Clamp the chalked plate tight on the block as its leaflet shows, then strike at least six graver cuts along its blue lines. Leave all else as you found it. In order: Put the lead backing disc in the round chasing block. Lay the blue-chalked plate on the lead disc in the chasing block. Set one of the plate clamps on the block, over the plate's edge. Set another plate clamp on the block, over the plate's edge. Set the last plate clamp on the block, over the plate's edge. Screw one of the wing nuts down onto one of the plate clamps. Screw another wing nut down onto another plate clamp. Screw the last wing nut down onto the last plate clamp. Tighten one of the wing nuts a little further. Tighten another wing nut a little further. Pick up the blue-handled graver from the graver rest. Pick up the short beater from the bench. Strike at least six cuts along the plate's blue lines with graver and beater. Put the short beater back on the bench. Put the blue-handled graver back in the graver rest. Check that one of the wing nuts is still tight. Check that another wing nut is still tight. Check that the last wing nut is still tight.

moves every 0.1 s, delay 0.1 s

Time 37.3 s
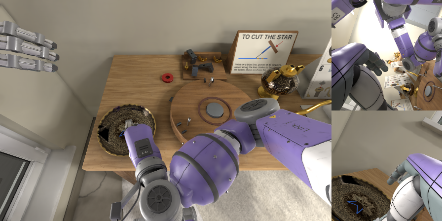C558 R475603293476584548475446581049t515503624i515591625m506543574r490540566e555578293 L444543301563568538423547544078t515500624i521407625m504406625r488406622e396572247 E490558

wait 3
Lt500501500i500499500m500503500
Lt500504500i498495500m500520495r500512499
Lt500508500i496491500m501539479r500534489
Lt500510499i495490499m502541461r502549466
Lt500508498m502527461r503538453
Lt500504499r502517460
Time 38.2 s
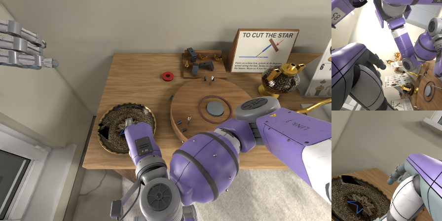C558 R475603293476584548475446581049t515503624i515591625m506543574r490540566e555578293 L444543301563568538423547544072t515508624i517397625m505446603r488443607e396572247 E490558

hold
Lm500501494r500500492
Lm500500495
Rt500504500i500498500 L500502500t500498501i499503501
R502500500502498498500t500509500i500492500 L499511503t500492501i499508501
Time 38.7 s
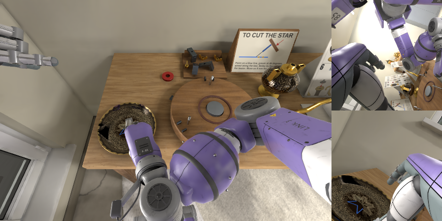C558 R475603293476584548475446581049t515503624i515591625m506543574r490540566e555578293 L444543301563568538423547544071t515512623i516396624m506457575r490460567e396572247 E490558

R505500500504496495500t500513500i500488500e509499499 L499523506t500488501i499512500
R507500501505493493500t500512500i500488500e515500497 L499534510t500487501i500511500
R509500501506492492500t500510500i500488500e519500497 L498542514i500510500
R510499501507491491500t500509500i500488500e520499497 L497547517i500512500
R510498501508490490500t500508500i500492500e521497497 L496548519t500497498i500511500
